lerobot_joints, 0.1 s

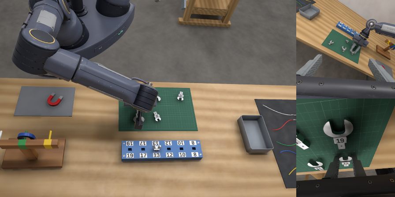R joints 36 57 45 84 146 -74 70, 469 -192 19, -32 39 -86, -77 -63 0, 29. L joints -15 -11 -5 131 41 28 127, 383 85 275, 52 -65 -56, -55 -75 36, 110. Torso joints 522. Camera 714 -632 806, -23 50 -83, 80 58 13
{"right_j1.pos": 35.7, "right_j2.pos": 57.0, "right_j3.pos": 44.6, "right_j4.pos": 83.7, "right_j5.pos": 146.2, "right_j6.pos": -74.1, "right_j7.pos": 69.7, "right_grip.pos": 26, "left_j1.pos": -15.4, "left_j2.pos": -10.6, "left_j3.pos": -5.2, "left_j4.pos": 130.6, "left_j5.pos": 40.5, "left_j6.pos": 28.0, "left_j7.pos": 127.2, "left_grip.pos": 100, "t1.pos": 521.6}

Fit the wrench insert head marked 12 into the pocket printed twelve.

{"right_j1.pos": 35.7, "right_j2.pos": 56.3, "right_j3.pos": 44.9, "right_j4.pos": 83.8, "right_j5.pos": 146.6, "right_j6.pos": -74.6, "right_j7.pos": 69.7, "right_grip.pos": 0, "left_j1.pos": -15.4, "left_j2.pos": -10.6, "left_j3.pos": -5.2, "left_j4.pos": 130.6, "left_j5.pos": 40.6, "left_j6.pos": 28.0, "left_j7.pos": 127.1, "left_grip.pos": 100, "t1.pos": 521.7}
